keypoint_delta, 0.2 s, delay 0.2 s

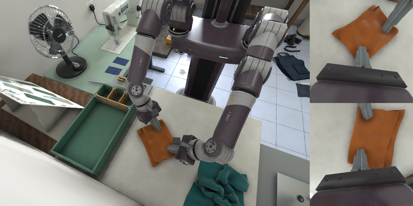R -14 637 282, 36 86 -35, -69 0 -72, 0. L 44 635 181, -56 79 24, 40 0 92, 0. Base. Camera 657, -3 84 54, 100 4 0

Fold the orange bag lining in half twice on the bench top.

R501503503505500509508500507 L524504525494499493496499492
